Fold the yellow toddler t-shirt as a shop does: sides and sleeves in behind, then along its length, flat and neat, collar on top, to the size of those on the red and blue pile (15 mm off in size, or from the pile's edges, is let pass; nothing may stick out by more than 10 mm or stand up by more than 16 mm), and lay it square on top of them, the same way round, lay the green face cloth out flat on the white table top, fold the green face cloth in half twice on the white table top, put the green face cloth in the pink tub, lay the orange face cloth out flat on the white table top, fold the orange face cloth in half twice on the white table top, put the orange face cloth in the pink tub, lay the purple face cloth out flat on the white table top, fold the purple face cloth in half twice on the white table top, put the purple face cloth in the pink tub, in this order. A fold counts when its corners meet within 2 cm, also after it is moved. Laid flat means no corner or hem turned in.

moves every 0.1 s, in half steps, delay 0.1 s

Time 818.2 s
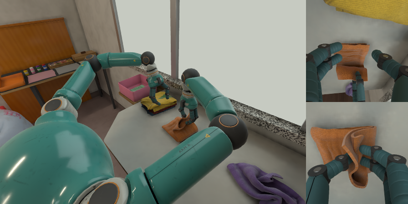C534 R533630398500600499559499419005t500489644i512511645m488511645e544576323 L504619431526595481580489559050t500534645i512467646m488466647e415566450

R492514511
R492512511
hold
hold
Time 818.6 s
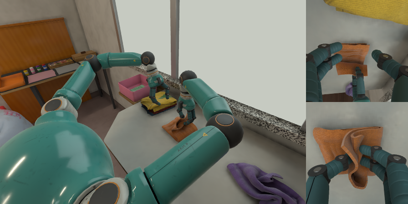C534 R532633400500600500559499419005t500489644i512511645m488511645e543578326 L504619431526595481580489559050t500534645i512467646m488466647e415566450

hold
R500500500
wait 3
R497500504
R495502507
R494502509
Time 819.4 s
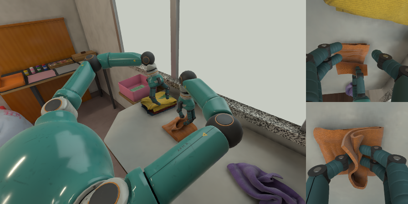C534 R532633401500600500559500419005t500489644i512511645m488511645e542578326 L504619431526595481580489559050t500534645i512467646m488466647e415566450

R494502511
R492500511
R492500509
hold
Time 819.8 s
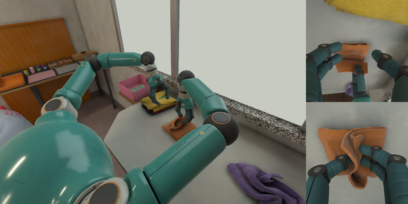C534 R530634403500600500559500419005t500489644i512511645m488511645e541578329 L504619431526595481580489559050t500534645i512467646m488466647e415566450

hold
hold
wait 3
R497500504
R496502507
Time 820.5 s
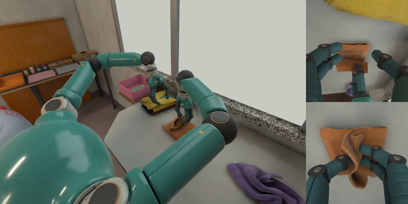C534 R529634403500600500559500419005t500489644i512511645m488511645e541578329 L504619431526595481580489559050t500534645i512467646m488466647e415566450

R494502509
R494500509
R494500509
R495504507
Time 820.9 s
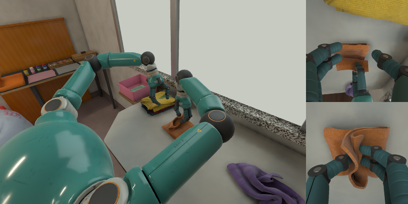C534 R528634405500600500559500419005t500489644i512511645m488511645e539578331 L504619431526595481580489559050t500534645i512467646m488466647e415566450

R495508507
R495512507
R495514505
R497514505
